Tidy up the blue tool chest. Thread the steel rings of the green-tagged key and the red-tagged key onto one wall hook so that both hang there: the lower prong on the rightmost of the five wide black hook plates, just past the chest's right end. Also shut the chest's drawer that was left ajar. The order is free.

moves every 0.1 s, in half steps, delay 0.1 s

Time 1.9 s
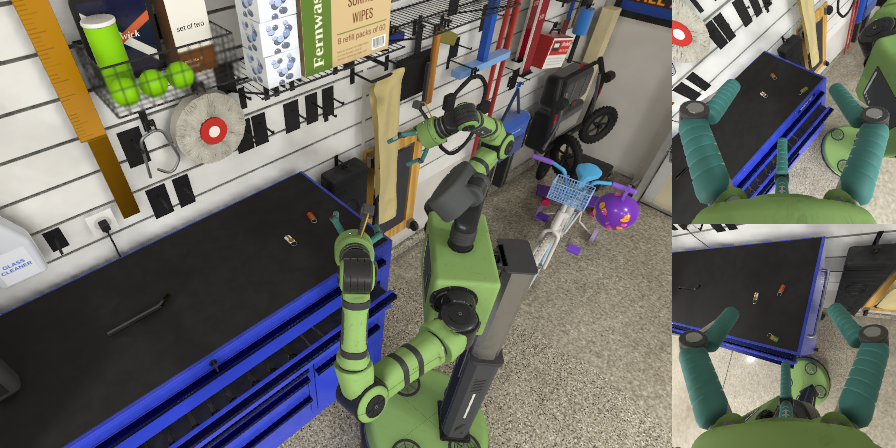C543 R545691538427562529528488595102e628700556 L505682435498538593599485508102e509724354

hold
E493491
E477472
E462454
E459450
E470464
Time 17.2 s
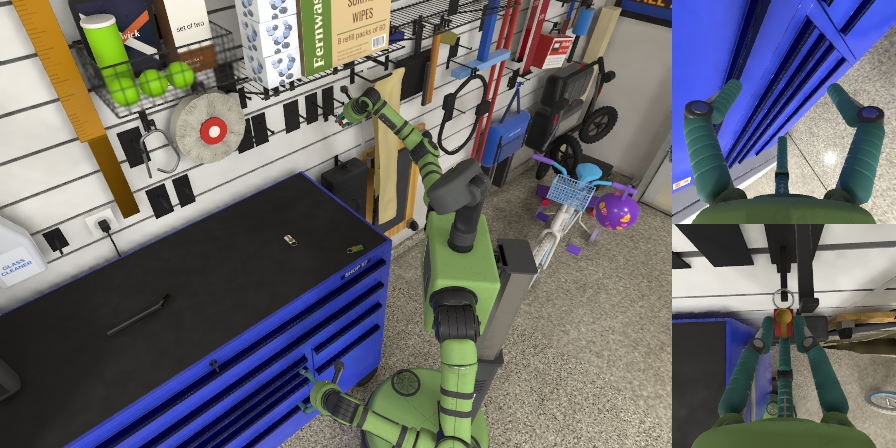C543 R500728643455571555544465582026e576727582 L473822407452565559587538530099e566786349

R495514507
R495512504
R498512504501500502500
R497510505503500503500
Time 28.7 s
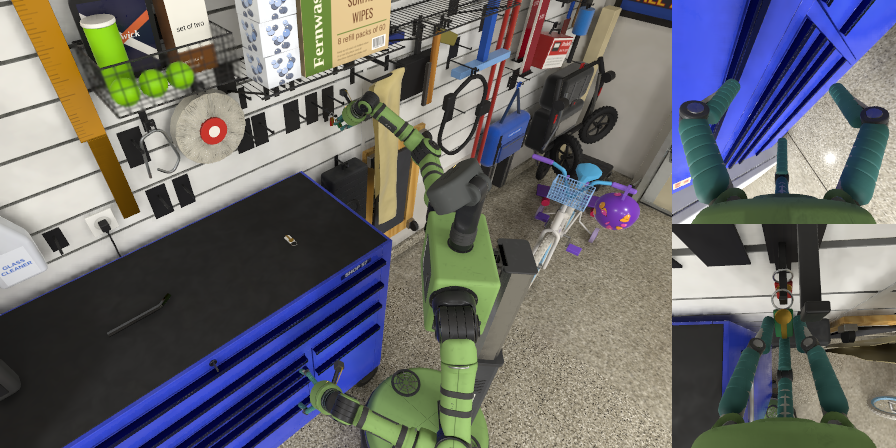C543 R499732646454569556545464582026e577727582 L473822407452565559587538530102e566786349

R489512515527500522500
R489512515527500525500
R492508509520498520500
R494506505
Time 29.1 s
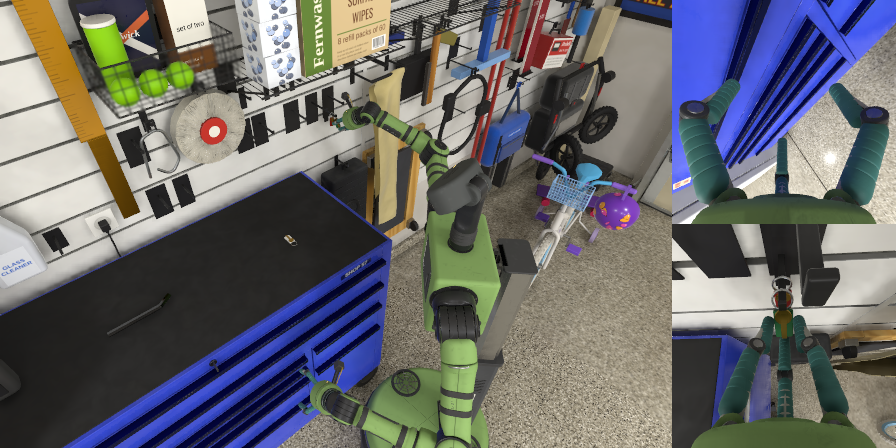C543 R498734648448557563549459577026e584728582 L473822407452565559587538530102e566786349

hold
hold
hold
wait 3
R500500500499500498540
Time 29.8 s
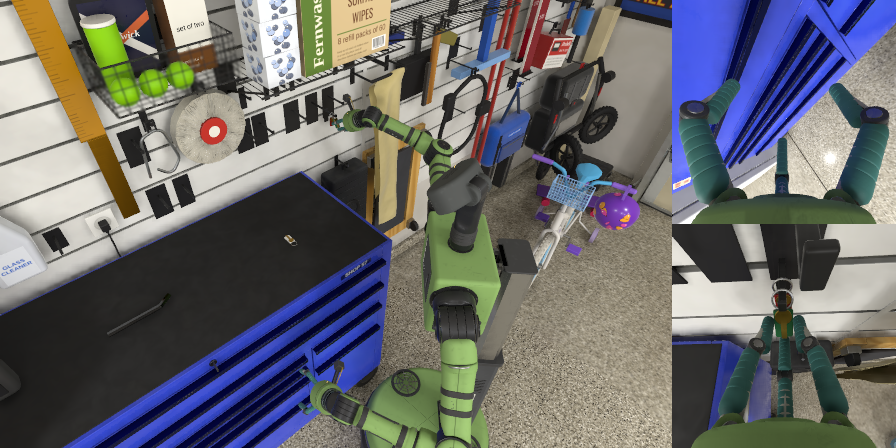C543 R497734648445551566551458575026e588728581 L473822407452565559587538530102e566786349

R499500498499500498540
R499500498499500498540
R500500500500500500540
R500500500500500500522
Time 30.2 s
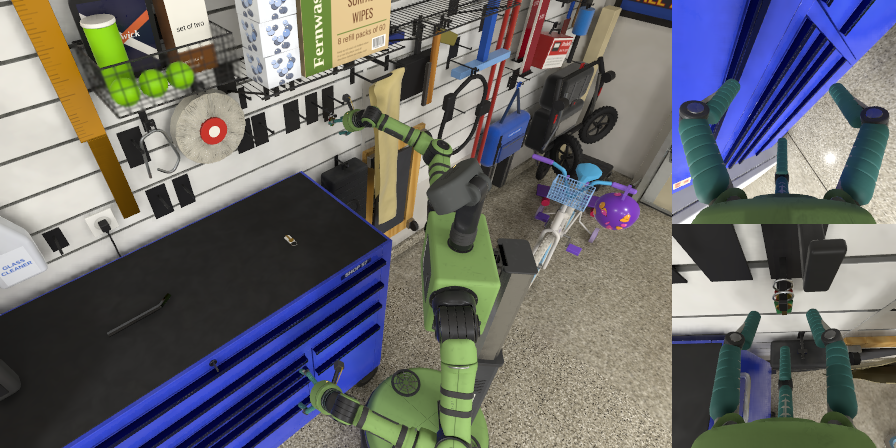C543 R497734648445552566550458575073e587728581 L473822407452565559587538530102e566786349

hold
R500500500
hold
R512498487
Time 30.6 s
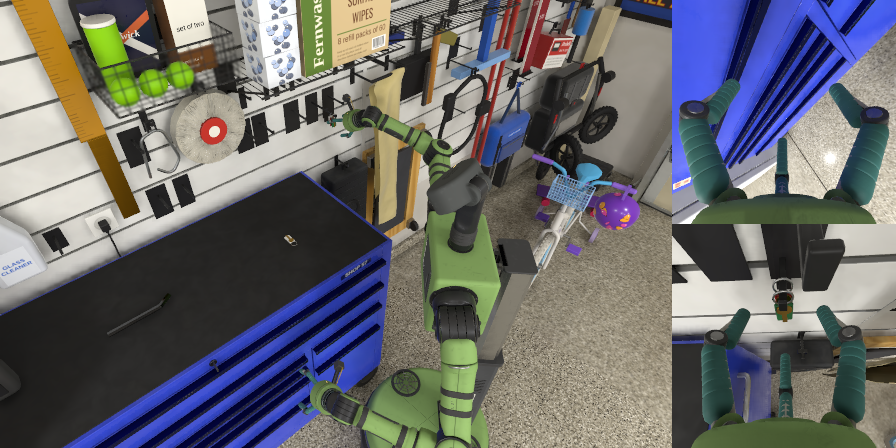C543 R497734648445552566550458575082e587728581 L473822407452565559587538530102e566786349

R532498464e546502495
R563490438e580502486
R589480420e601504479
R605466414
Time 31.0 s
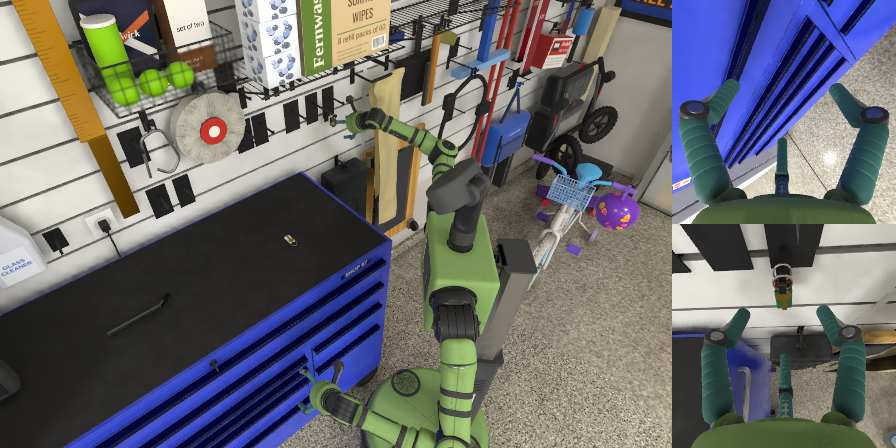C543 R500734644445552566550457575082e593728581 L473822407452565559588538530102e566786349

R612456419
R604454431
R586460447
R561472463
